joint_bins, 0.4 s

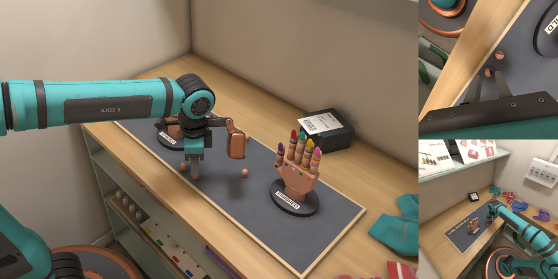R joints 0 -15 119 0 76 24, 491 0 912, -1 0 -100, 41 91 -1, 31. Camera 225 -632 1604, 33 68 -66, 90 -44 0

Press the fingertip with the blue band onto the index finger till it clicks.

128 130 136 128 118 128 72
